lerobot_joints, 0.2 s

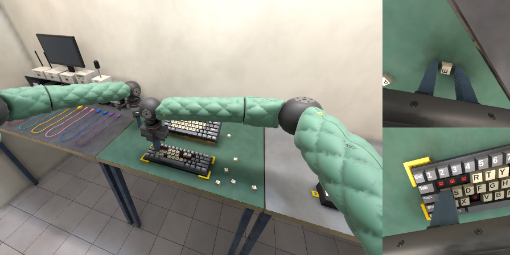R joints 85 4 -95 92 -95 85 98, 671 262 43, 0 0 -100, -16 -99 0, 0. L joints 90 53 -103 83 91 -77 -29, 877 442 15, 0 0 -100, 86 51 0, 28. Torso joints 603. Camera 151 20 577, 79 13 -60, 16 -99 0
{"right_j1.pos": 85.4, "right_j2.pos": 3.5, "right_j3.pos": -94.9, "right_j4.pos": 91.7, "right_j5.pos": -95.4, "right_j6.pos": 84.7, "right_j7.pos": 97.9, "right_grip.pos": 0, "left_j1.pos": 90.3, "left_j2.pos": 52.6, "left_j3.pos": -103.4, "left_j4.pos": 83.0, "left_j5.pos": 91.3, "left_j6.pos": -76.6, "left_j7.pos": -29.2, "left_grip.pos": 25, "t1.pos": 603.4}

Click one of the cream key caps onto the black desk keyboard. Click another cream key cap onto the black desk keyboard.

{"right_j1.pos": 85.0, "right_j2.pos": 3.5, "right_j3.pos": -95.2, "right_j4.pos": 91.4, "right_j5.pos": -95.7, "right_j6.pos": 84.4, "right_j7.pos": 97.8, "right_grip.pos": 0, "left_j1.pos": 90.1, "left_j2.pos": 52.6, "left_j3.pos": -103.4, "left_j4.pos": 82.9, "left_j5.pos": 91.4, "left_j6.pos": -76.5, "left_j7.pos": -29.8, "left_grip.pos": 25, "t1.pos": 603.3}
